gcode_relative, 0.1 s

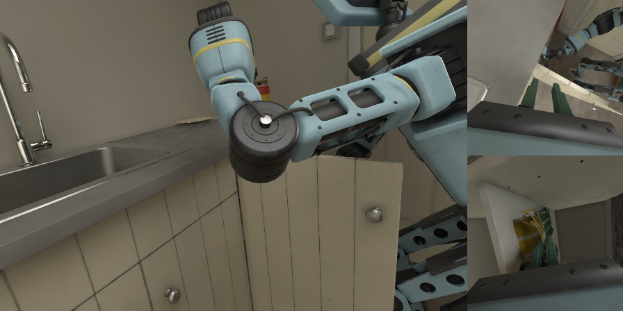R 613 63 594, 94 22 -27, 26 6 96, 4. L 470 254 1014, 9 -46 -88, -98 -18 0, 28. Base. Camera 133 819 1064, 54 -80 -26, -84 -53 -12

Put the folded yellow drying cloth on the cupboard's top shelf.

T1 G91 G1 X-4.9 Y0.4 Z-4.8 A0.0 B0.0 C0.0 S2.4
